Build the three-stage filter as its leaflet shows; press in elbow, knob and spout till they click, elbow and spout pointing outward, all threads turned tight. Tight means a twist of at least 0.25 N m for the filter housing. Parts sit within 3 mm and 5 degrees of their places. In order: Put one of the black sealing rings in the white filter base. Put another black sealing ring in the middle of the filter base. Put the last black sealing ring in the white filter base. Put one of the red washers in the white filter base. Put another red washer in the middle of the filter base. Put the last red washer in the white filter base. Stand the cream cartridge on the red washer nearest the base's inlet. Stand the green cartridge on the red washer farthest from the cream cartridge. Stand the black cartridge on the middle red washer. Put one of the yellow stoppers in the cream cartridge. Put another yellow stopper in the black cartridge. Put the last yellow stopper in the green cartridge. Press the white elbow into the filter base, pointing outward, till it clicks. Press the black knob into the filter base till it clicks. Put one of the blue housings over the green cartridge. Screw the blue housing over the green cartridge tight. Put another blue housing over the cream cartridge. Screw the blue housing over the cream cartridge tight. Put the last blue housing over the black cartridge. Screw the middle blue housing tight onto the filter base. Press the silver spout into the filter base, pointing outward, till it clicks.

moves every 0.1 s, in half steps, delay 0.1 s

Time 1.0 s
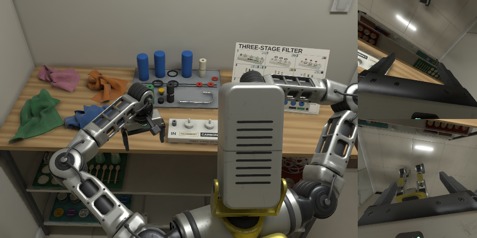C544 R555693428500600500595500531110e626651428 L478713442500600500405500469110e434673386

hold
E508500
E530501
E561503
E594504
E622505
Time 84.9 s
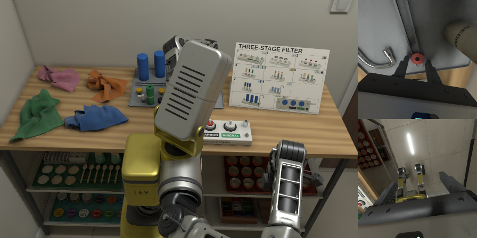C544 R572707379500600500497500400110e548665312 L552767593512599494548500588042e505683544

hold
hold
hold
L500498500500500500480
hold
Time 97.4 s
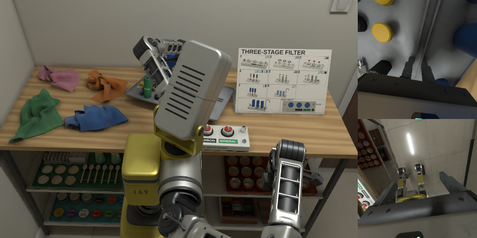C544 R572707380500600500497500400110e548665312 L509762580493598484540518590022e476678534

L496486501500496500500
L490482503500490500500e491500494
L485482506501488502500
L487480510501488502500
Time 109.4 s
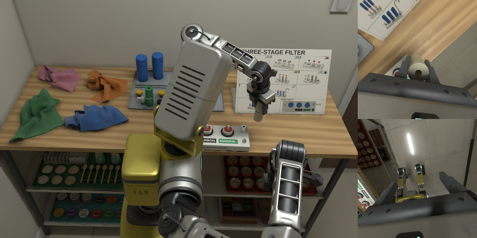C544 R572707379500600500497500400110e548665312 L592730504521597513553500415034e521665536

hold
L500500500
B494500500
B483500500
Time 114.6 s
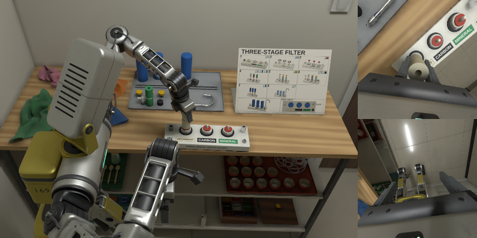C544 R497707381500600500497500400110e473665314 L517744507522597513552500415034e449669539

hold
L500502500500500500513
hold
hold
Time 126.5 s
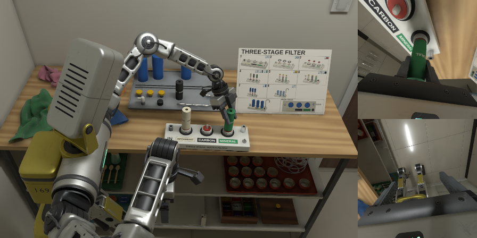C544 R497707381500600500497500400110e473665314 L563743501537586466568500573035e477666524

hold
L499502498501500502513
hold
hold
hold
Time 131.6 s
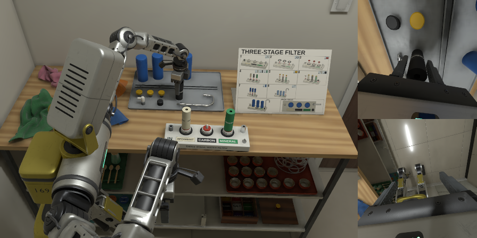C544 R497707381500600500497500400110e473665314 L509758569499600499536501593048e454670538

hold
L500498500500500500476
hold
L500500500
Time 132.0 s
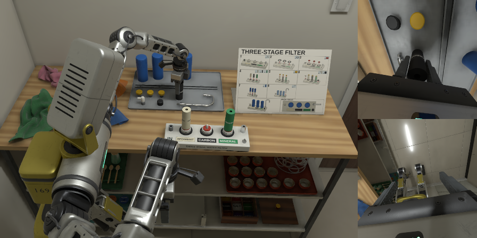C544 R497707381500600500497500400110e473665314 L509757569499600500536501593035e454669538

hold
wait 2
L502486496
L506470488500504500500
L517462462500512500500
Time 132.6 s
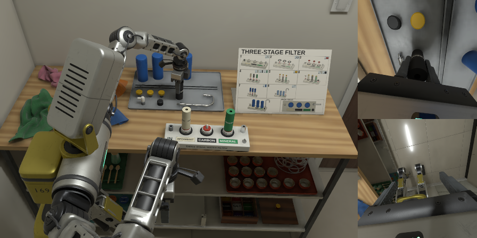C544 R497707381500600500497500400110e473665314 L510755568500600500537500593035e453668537

L528464434500520500500
L538468414500530500500
L543470403500540500500
L543472401500546500500
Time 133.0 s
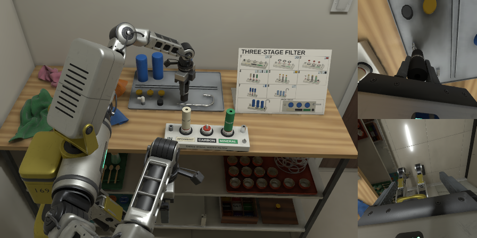C544 R497707381500600500497500400110e473665314 L517748551499600500556500583035e456661532

L545472399500548500500
L544472398498548501500e526486478
L544472398498548501500e524498489
L543472401500548500500e525508494
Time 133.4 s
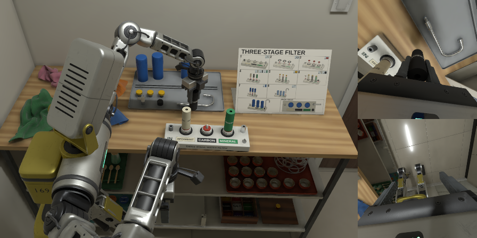C544 R497707381500600500497500400110e473665314 L527741529499600501582501558035e462658527

L544474402499544498500e532510489
L541476407499536498500e536512488
L536480418500528500500e536512488
L527492440498518501500e531516492
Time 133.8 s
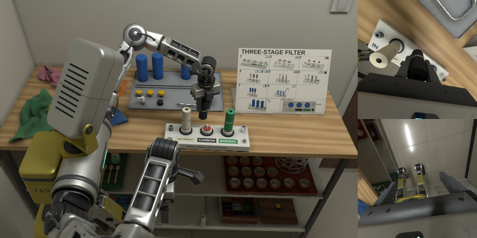C544 R497707381500600500497500400110e473665314 L536736510499600501594500533035e469660525

L519504461497510500500e522512493
L508506481499504498500e510504497
hold
hold
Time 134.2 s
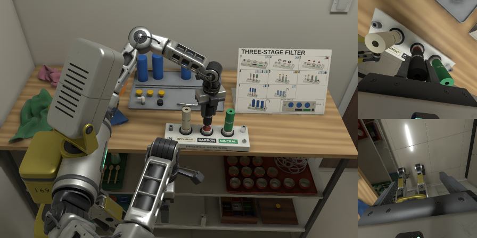C544 R497707381500600500497500400110e473665314 L538737504499600501596500529035e472661524

hold
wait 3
L500502500
L500504500
L501508502
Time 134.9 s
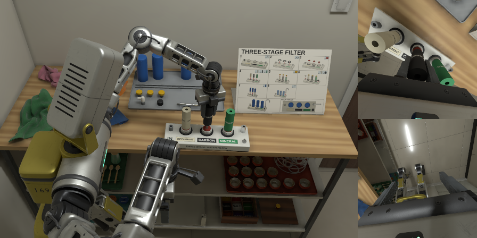C544 R497707381500600500497500400110e473665314 L538738504499600501596500529035e472661524

L501510502
L498510501
L497510500
L500512500
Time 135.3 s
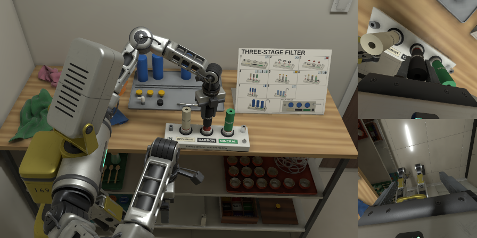C544 R497707381500600500497500400110e473665314 L538740504499600501596500529035e473662524

L500512500
L500512500
L500512500
L500510500
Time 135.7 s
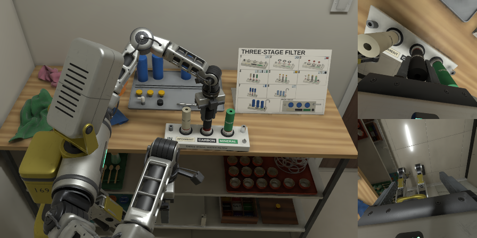C544 R497707381500600500497500400110e473665314 L538742504500600500596500529035e474663524

L500510500
L500510500
L500508500
hold
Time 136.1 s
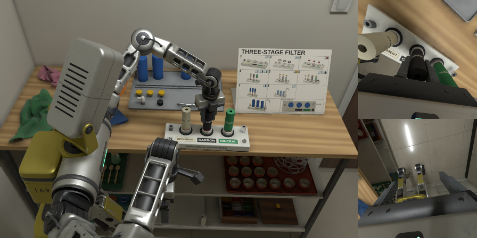C544 R497707381500600500497500400110e473665314 L538744504500600501596500529035e474663524

hold
L498502501498500501512
hold
hold
hold
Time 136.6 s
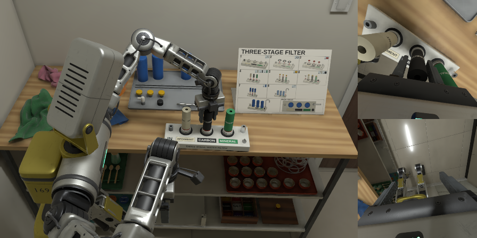C544 R497707381500600500497500400110e473665314 L538745505499600500596501529047e474664524

L502494499
L502478499
L500454500
L500428500e483486500
L500414503e482492506
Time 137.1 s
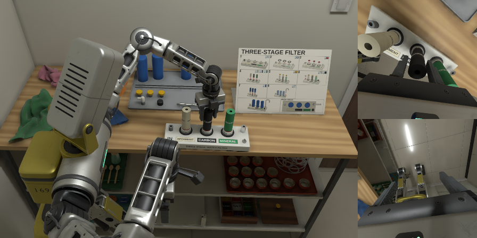C544 R497707381500600500497500400110e473665314 L538738504499600500596501529047e472661524

L496420505500498500500e482492506
L486440515500494500500e478490507
L469464533501490502500e464496519
L451486551501484502500e447508537
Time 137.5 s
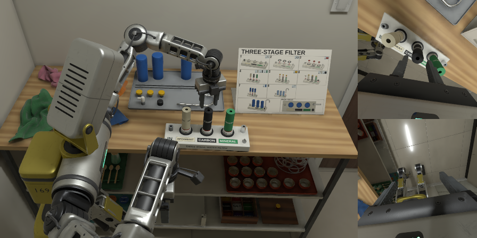C544 R497707381500600500497500400110e473665314 L536722507499600500595501532047e466660527

L437510569500476500500e430516547
L427526579500470500500e421526551
L424536582500466500500
L424540579501462502500
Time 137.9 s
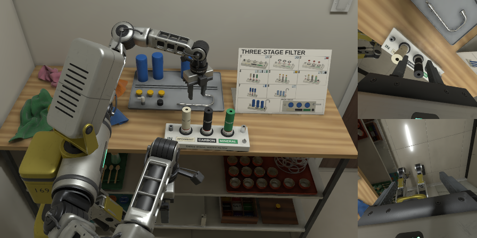C544 R497707381500600500497500400110e473665314 L522725522500600500587500549047e449666538

L427540577501460502500
L429538573501460502500e425546526
L429538573501460502500e427518509
L429538575501460502500e432488493
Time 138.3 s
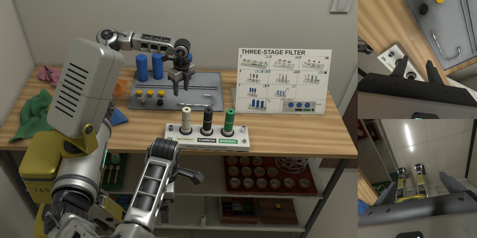C544 R497707381500600500497500400110e473665314 L507734538500600499570501572047e433675544

L427538579501460502500e438474484
L424540582501458502500e444476482
L424540582501460502500
L423540580500464500500
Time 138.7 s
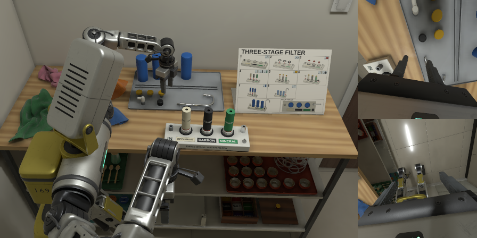C544 R497707381500600500497500400110e473665314 L491742555499600499545501589047e421671540

L429540575502470499500
L436538568503476500500
L453534550501484502500
L469528533500490500500
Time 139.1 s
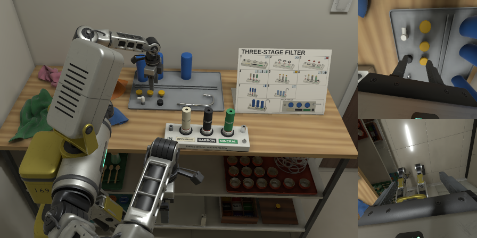C544 R497707381500600500497500400110e473665314 L476751570500600500525500597047e416670539

L486518515
hold
L500500500501500502500
hold
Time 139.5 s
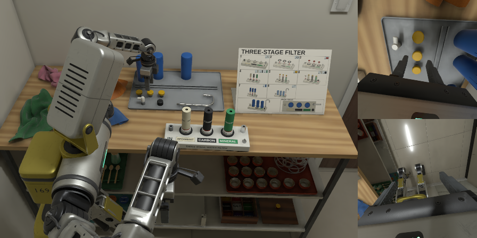C544 R497707381500600500497500400110e473665314 L473754573500600499523500597047e416671539

hold
L503514500500500500496
L504528499
L503538500
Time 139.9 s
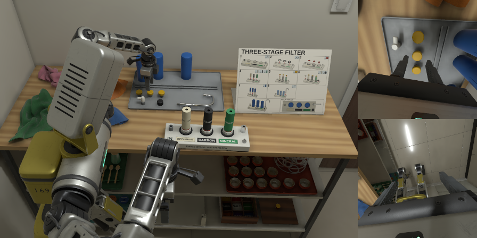C544 R497707381500600500497500400110e473665314 L474756573500600500522500597043e417672540

L502538499
L500532500
L500522500
L500512500
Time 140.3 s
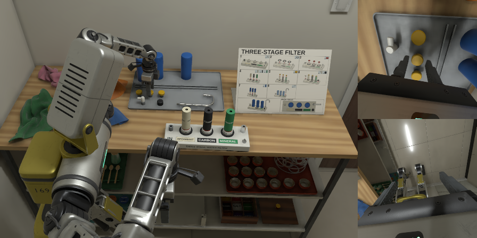C544 R497707381500600500497500400110e473665314 L474763573499600500522500597043e419674541

hold
hold
hold
L500500500502500499476
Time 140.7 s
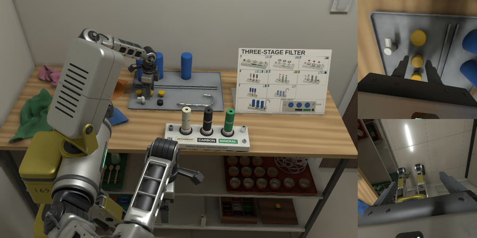C544 R497707381500600500497500400110e473665314 L474764573499600500522500597043e420674542

hold
hold
hold
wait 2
L498482501e490500497
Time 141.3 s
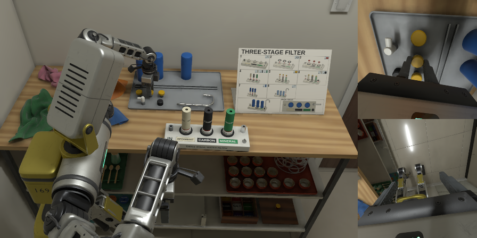C544 R497707381500600500497500400110e473665314 L474764573500600500522500597030e419674541

L500464497500502500500
L509452486500504500500
L521448467500508500500
L537446443500514500500
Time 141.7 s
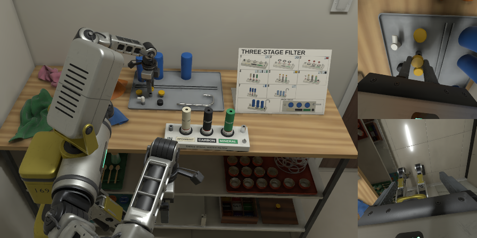C544 R497707381500600500497500400110e473665314 L476755569500600500526499597030e417671539

L549442421498520501500
L556442411498526501500
L556444408500532500500e515500504
L556446408499536498500
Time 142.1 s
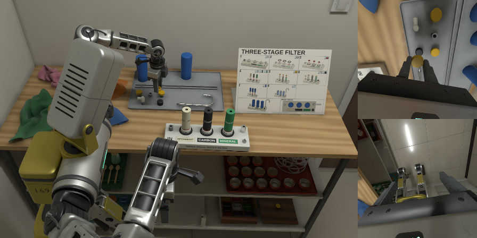C544 R497707381500600500497500400110e473665314 L487742551500600501543499590030e419668539

L559446409497536500500
L559448409498536501500
L558448407500536500500
L558446407499536498500
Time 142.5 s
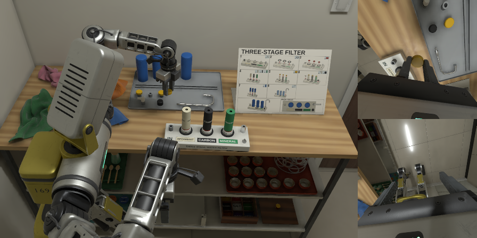C544 R497707381500600500497500400110e473665314 L500731532500600501566500575030e429670541

L559444409499534498500
L559450409499530498500
L559458409499526498500
L551476422497520500500
